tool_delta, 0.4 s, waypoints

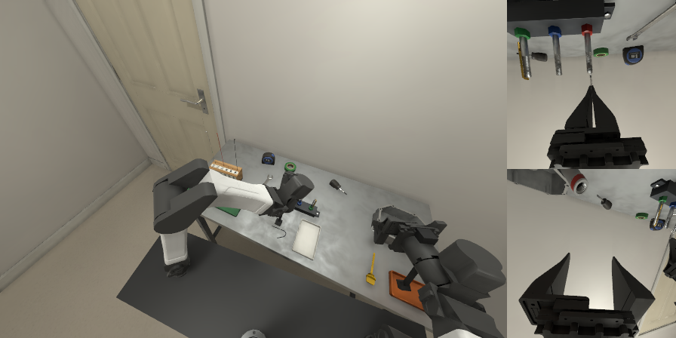R 410 501 203, 16 29 94, -99 8 14, 75. L 155 572 390, 35 42 84, -93 2 37, 1. Camera 703, 0 76 65, 100 0 0

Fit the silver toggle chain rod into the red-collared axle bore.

R500500500 L504500501500500500499
